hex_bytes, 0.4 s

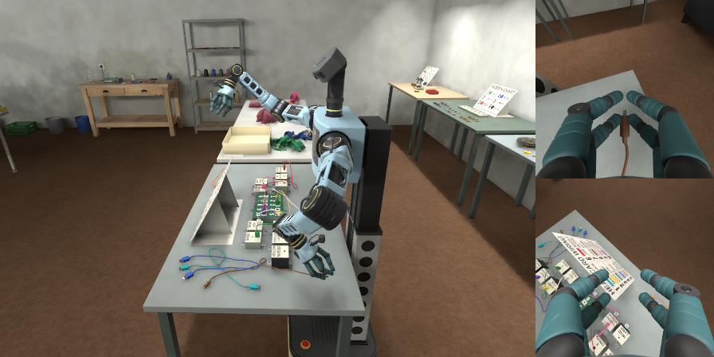R -257 384 1611, -42 82 -38, -68 0 73, 40, tips 19 -28 131, 19 28 131, -19 28 131, -19 -28 131. L 190 785 890, 66 70 -27, -38 1 -92, 4, tips 19 10 131, 19 -10 131, -19 -11 132, -19 12 132. Base. Camera 888, -1 43 90, 100 2 0

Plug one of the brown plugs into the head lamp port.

801806806800800800A3A8008008008008008008008008008008008006228059ED800800800F758008008008008008008008077F38007EA7ED800800800
